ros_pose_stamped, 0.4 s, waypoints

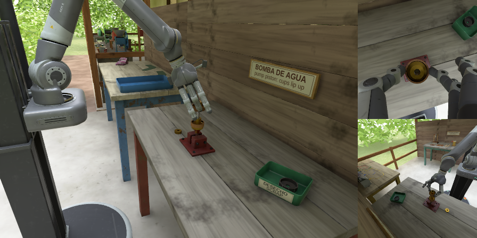R 593 -192 1024, 42 -15 -90, -34 -94 0, 53, tips 0 -40 176, 30 95 176, 0 36 178, -30 95 176. Camera 184 -966 1334, 36 85 -40, 92 -38 1
pose: {position: {x: 0.5933, y: -0.1917, z: 1.0241}, orientation: {x: 0.959, y: -0.167, z: 0.224, w: 0.038}}
gripper: {position: 0.0525}
thumb: {thumb_x: 0.0000, thumb_y: -0.0397, thumb_z: 0.1759}
index: {index_x: 0.0303, index_y: 0.0952, index_z: 0.1760}
middle: {middle_x: 0.0000, middle_y: 0.0361, middle_z: 0.1780}
ring: {ring_x: -0.0303, ring_y: 0.0949, ring_z: 0.1764}

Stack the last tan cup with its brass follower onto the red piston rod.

pose: {position: {x: 0.5929, y: -0.1917, z: 1.0112}, orientation: {x: 0.959, y: -0.166, z: 0.225, w: 0.037}}
gripper: {position: 0.0378}
thumb: {thumb_x: 0.0000, thumb_y: -0.0326, thumb_z: 0.1748}
index: {index_x: 0.0303, index_y: 0.0953, index_z: 0.1759}
middle: {middle_x: 0.0000, middle_y: 0.0251, middle_z: 0.1759}
ring: {ring_x: -0.0303, ring_y: 0.0948, ring_z: 0.1765}
